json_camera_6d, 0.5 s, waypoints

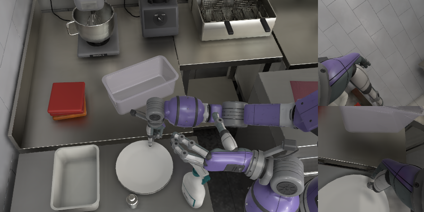R -34 155 1353, -16 92 36, 24 -31 92, 0, tips 16 44 123, 15 62 126, 6 44 71, -10 40 62. L 87 48 742, -55 -70 46, 83 -39 40, 96, tips 15 12 123, 21 -106 124, 4 -106 125, -13 -107 122. Camera 1211, 1 -60 -80
{"right": {"position": [-0.034, 0.155, 1.353], "rotation": [-0.956, -0.236, 0.174, 0.244, -0.312, 0.918], "gripper": 0.000, "thumb": [0.016, 0.044, 0.123], "index": [0.015, 0.062, 0.126], "middle": [0.006, 0.044, 0.071], "ring": [-0.010, 0.040, 0.062]}, "left": {"position": [0.087, 0.048, 0.742], "rotation": [0.100, -0.602, -0.792, 0.827, -0.393, 0.403], "gripper": 0.096, "thumb": [0.015, 0.012, 0.123], "index": [0.021, -0.106, 0.124], "middle": [0.004, -0.106, 0.125], "ring": [-0.013, -0.107, 0.122]}}

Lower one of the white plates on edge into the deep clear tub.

{"right": {"position": [-0.036, 0.142, 1.331], "rotation": [-0.956, -0.237, 0.172, 0.243, -0.310, 0.919], "gripper": 0.000, "thumb": [0.017, 0.052, 0.120], "index": [0.018, 0.048, 0.121], "middle": [0.006, 0.044, 0.069], "ring": [-0.010, 0.041, 0.061]}, "left": {"position": [0.087, 0.048, 0.742], "rotation": [0.100, -0.601, -0.793, 0.827, -0.393, 0.403], "gripper": 0.096, "thumb": [0.015, 0.012, 0.123], "index": [0.021, -0.106, 0.124], "middle": [0.004, -0.106, 0.125], "ring": [-0.013, -0.107, 0.122]}}
